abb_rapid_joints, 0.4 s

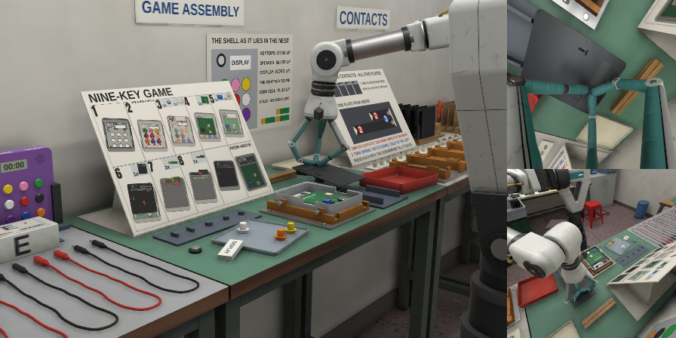R joints 107 56 -112 91 -88 73 -147, 589 -293 812, 9 0 -100, 100 2 9, 5, tips 0 -12 167, 6 5 166, -5 5 166. Torso joints 266. Camera -253 886 1151, 65 -73 -22, -75 -67 1
MoveAbsJ [106.9,56.4,-111.7,91.4,-87.8,72.9,-146.7], vmax, fine, tool0;
g_MoveTo 4.9;
Set_thumb [0.0,-12.5,167.3];
Set_index [6.1,4.5,165.7];
Set_middle [-4.6,4.5,166.1];
Set_torso [266.5];

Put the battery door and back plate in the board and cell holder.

MoveAbsJ [104.9,56.1,-112.0,91.0,-89.2,70.8,-145.9], vmax, fine, tool0;
g_MoveTo 0.0;
Set_thumb [0.0,0.4,159.0];
Set_index [6.1,-2.3,164.8];
Set_middle [-2.6,-5.3,162.2];
